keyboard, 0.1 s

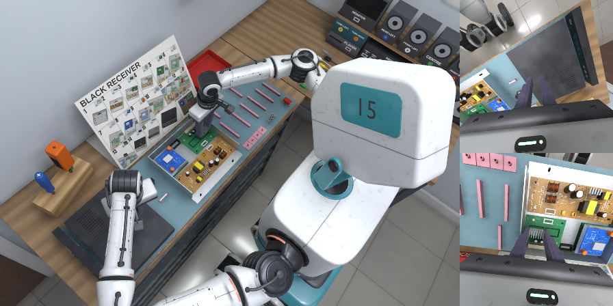R 44 1044 674, 0 100 0, -62 0 -78, 37. L -148 964 318, -5 100 7, -86 0 -52, 20. Base. Camera 1109, 12 87 48, 99 -14 0

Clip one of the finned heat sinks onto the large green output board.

R> d1 f4 x10
